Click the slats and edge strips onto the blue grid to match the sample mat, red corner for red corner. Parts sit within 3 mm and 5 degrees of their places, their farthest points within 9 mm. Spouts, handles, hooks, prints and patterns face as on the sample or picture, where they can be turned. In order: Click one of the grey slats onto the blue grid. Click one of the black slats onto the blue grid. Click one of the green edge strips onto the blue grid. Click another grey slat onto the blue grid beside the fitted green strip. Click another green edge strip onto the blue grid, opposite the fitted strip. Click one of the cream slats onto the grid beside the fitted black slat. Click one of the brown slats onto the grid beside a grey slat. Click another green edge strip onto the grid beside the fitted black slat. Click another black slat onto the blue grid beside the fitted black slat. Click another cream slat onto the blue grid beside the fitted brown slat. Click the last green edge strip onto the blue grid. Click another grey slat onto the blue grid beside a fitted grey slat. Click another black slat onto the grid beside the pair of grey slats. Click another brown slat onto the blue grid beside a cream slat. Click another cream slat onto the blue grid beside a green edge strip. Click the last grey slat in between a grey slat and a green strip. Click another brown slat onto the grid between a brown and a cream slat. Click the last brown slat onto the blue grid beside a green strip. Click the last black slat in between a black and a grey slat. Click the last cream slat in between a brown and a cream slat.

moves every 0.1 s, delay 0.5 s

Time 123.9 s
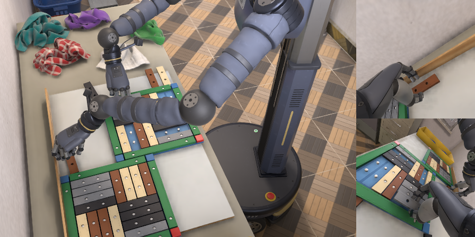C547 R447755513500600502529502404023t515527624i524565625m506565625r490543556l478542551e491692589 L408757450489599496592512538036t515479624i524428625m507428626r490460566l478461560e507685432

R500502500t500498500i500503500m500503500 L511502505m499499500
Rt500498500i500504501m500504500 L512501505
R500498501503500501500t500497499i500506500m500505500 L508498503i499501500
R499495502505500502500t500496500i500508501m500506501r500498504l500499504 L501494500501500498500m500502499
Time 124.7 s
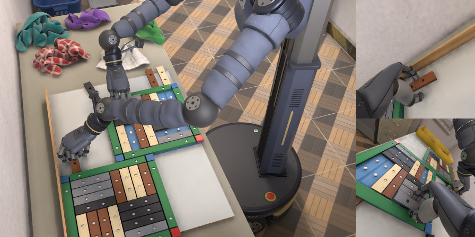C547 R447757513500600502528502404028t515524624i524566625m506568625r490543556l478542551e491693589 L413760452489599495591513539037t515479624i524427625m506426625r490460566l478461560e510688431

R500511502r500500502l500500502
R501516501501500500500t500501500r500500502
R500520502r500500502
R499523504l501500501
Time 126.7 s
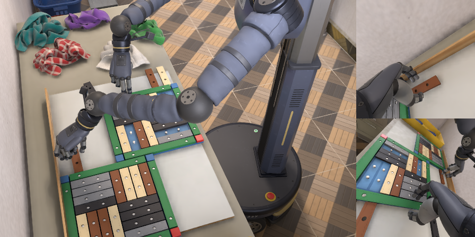C547 R451750525501600510491510401036t515522624i523573626m507573625r490540566l479540559e495696611 L410755451500600499592501539036t515479624i523428625m506428625r490460566l478461560e505683432

R511501513499519501500
R511500513499518501500
R511500513499518500500
R511500514499518500500e517507511
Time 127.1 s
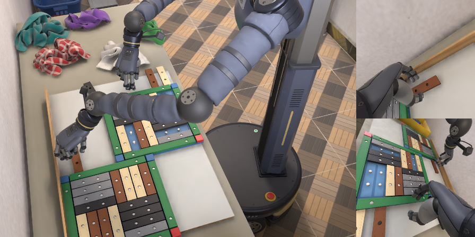C547 R456750531503600507461507408036t515522624i523573626m507573625r490540566l479540559e502699620 L410755451500600499592501539036t515479624i523428625m506428625r490460566l478461560e505683432

R511500513499518501500e517507509
R511500513500519501500
R511501513500519501500
R510503513499518501500
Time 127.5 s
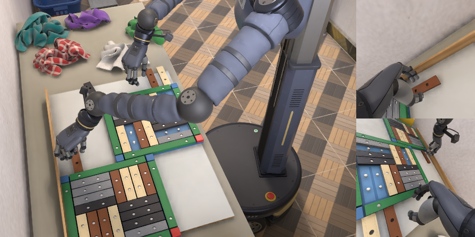C547 R460750536503600504440505420036t515522624i523573626m507573625r490540566l479540559e510703625 L410755451500600499592501539036t515479624i523428625m506428625r490460566l478461560e505683432

R510508512499518501500
R509511510500518501500
R507511507500515501500
R505509504500511501500
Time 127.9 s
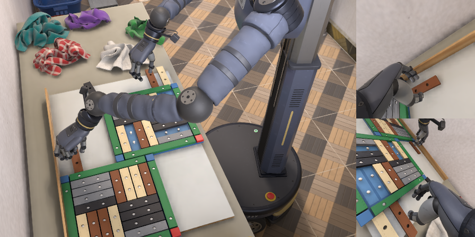C547 R466750542503600502418504443036t515522624i523573626m507573625r490540566l479540559e518707629 L410755451500600499592501539036t515479624i523428625m506428625r490460566l478461560e505683432

R502505502
hold
hold
hold
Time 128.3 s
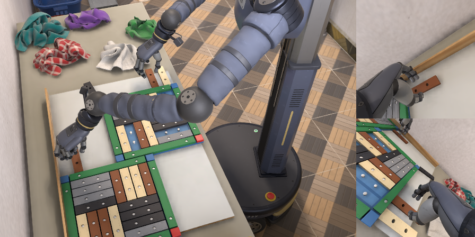C547 R470754547502600500406502465036t515522624i523573626m507573625r490540566l479540559e527712628 L410755451500600499592501539036t515479624i523428625m506428625r490460566l478461560e505683432

L500506500501504499500
L501513499502507498500
L501514499501505498500
L500511499
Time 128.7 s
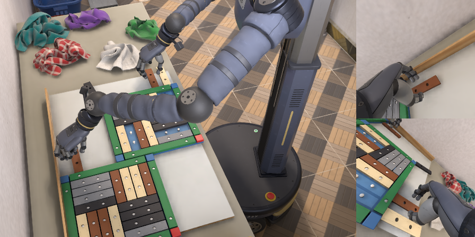C547 R470755547501600500405501470036t515522624i523573626m507573625r490540566l479540559e529713628 L410755451500600499592501539036t515479624i523428625m506428625r490460566l478461560e505683432

L500508500
L500505501t500496500i500504500m500504500
Lt500495500m501505500
L500503500i501504500
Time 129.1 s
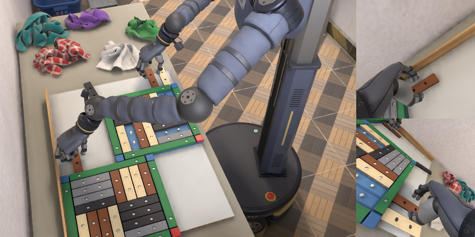C547 R470755547501600500405501470036t515522624i523573626m507573625r490540566l479540559e529713628 L411760450502600501594498533036t515479624i523428625m506428625r490460566l478461560e505683433

Lt500496500i500505500m500505500
Lt500496500i500505500
Lt500501500i500505500
Lt501489497i499506498m500505498r500500499l501500499
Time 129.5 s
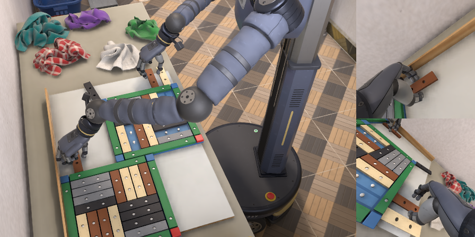C547 R470755547501600500405501470036t515522624i523573626m507573625r490540566l479540559e529713628 L410761450501600501594498533030t515475624i523430625m506432625r490460566l478461560e505684434

L501501501t502477492i499511496m500511495r500500497l501500497
L502498501t503470488i498515495m499514493
L501490501t502471489m499515494r500500497
L501482500t502471489i498514496m499515494r500500497l501499497
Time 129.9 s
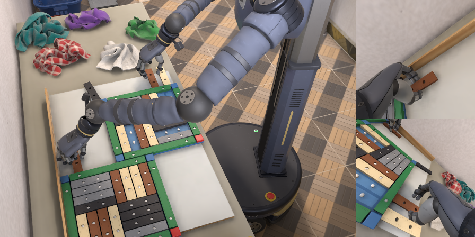C547 R470755547501600500405501470036t515522624i523573626m507573625r490540566l479540559e528713628 L410761450501600501594499533026t515474625i524431626m506433626r490460566l478461560e505684434

R501500500500501500500 L508479504
L518481508t502472489r500500497
R500500500 L529483514t502475490i499512496m500513494r500499497l500500498e515492479
L537483517t501477492i499511497m500512495l500500498
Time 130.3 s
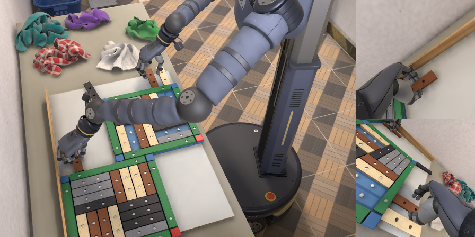C547 R470755547501600500405501470036t515522624i523573626m507573625r490540566l479540559e529713628 L411760451502600501594498533022t516471623i523433625m506434625r490460563l479461557e505684433

L543489520501501499500t501479493i499510498m500511496r500499497l500500498
L547497523t501480493i499509497l500499498
L548502523t501481494r500499498
L547504523500501499500t501483495i499508498m499510496
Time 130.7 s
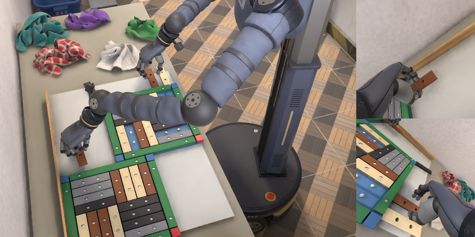C547 R470756547501600500405501470036t515522624i523573626m507573625r490540566l479540559e529713627 L418752454502600501594498533022t515471624i523434625m506434625r490459560l479460554e510681426

L543509521r500499499l500499499e514503493
L537512518t501481494i499509498r499499499
L527512513t501480493
L517509508t501477493i499511497m500513495
